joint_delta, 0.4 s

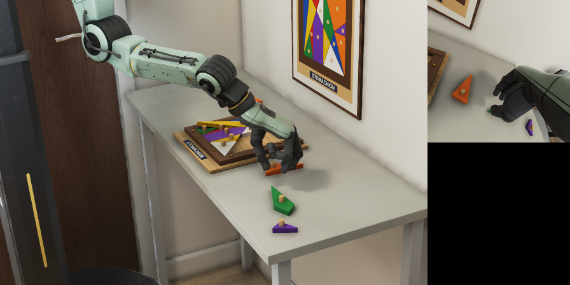R joints 67 13 78 22 -61 -39, 379 -481 68, 0 1 -100, 83 -55 0, 23, tips 20 35 148, 31 77 149, 8 77 150, -14 49 79. Torso joints 802. Base. Camera -394 -1739 834, 40 81 -43, 88 -47 -6

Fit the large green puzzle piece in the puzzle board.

R563616318609451234501t500499500i500500500m500501500r500500500
